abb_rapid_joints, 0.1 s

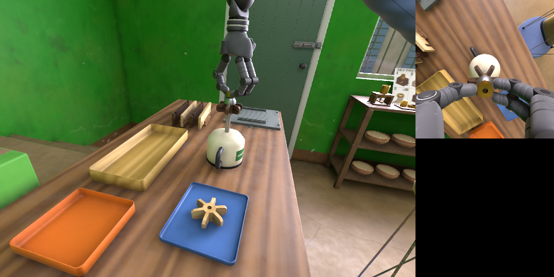R joints 131 23 -118 101 -73 35 14, 747 -80 243, 0 1 -100, -86 51 1, 29, tips 0 -26 159, 15 25 160, -15 25 160. Torso joints 522. Camera 584 529 394, 32 -84 -45, -92 -38 5
MoveAbsJ [131.5,23.4,-117.9,101.1,-73.0,35.0,14.3], vmax, fine, tool0;
g_MoveTo 28.8;
Set_thumb [0.0,-26.3,158.6];
Set_index [15.2,24.8,159.9];
Set_middle [-15.2,25.2,160.4];
Set_torso [522.0];

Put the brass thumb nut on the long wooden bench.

MoveAbsJ [129.7,24.0,-115.2,100.6,-75.8,34.1,38.5], vmax, fine, tool0;
g_MoveTo 28.7;
Set_thumb [0.0,-26.8,158.5];
Set_index [15.2,24.5,159.9];
Set_middle [-15.2,25.5,160.3];
